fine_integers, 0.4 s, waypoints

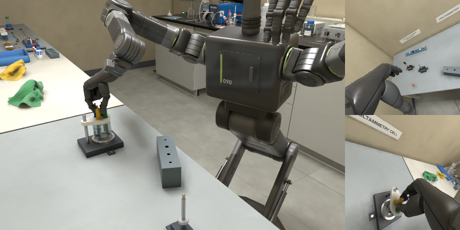R 501 -266 136, 2 -2 -100, 44 -90 3, 3, tips 15 36 125, 15 61 125, 7 45 62, -10 43 56, -22 42 51. L 417 237 408, 0 0 -100, -100 0 0, 96, tips 15 12 123, 21 -106 124, 4 -106 125, -13 -107 122, -28 -104 102. Base. Camera 1008 434 504, -71 -57 -42, -62 78 -1
50091,-26646,13597,30350,7023,161,256,1509,3569,12453,1541,6105,12546,667,4546,6228,-1048,4255,5608,-2215,4194,5052,41691,23721,40800,22204,-22188,-21,9600,1508,1200,12308,2108,-10565,12424,400,-10619,12530,-1252,-10690,12154,-2813,-10437,10222,0,0,0

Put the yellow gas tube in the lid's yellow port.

49652,-26754,17022,30350,7021,157,770,1568,3195,12455,1544,6568,12545,663,4552,6227,-1069,4279,5607,-2178,4196,5041,41699,23719,40795,22197,-22182,-25,9600,1508,1200,12308,2108,-10565,12424,400,-10618,12530,-1252,-10690,12154,-2813,-10437,10222,4,6,1
